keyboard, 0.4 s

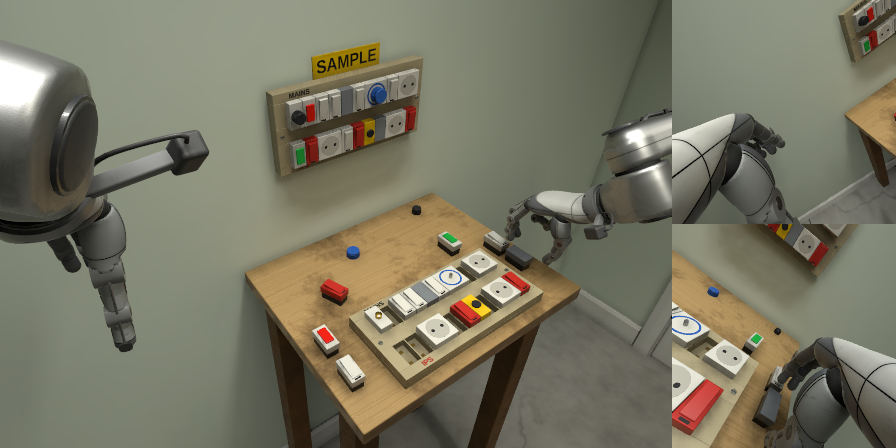R 351 548 654, -9 99 13, -53 -16 83, 59, tips 12 13 134, 26 88 136, 7 88 135, -11 44 71. L -209 290 296, 0 100 0, 56 0 -83, 104, tips 9 10 133, 25 -112 135, 6 -113 135, -11 -113 131. Base. Camera 605, -1 60 80, 100 2 0

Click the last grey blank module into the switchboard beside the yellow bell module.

R> a1 f17 w1
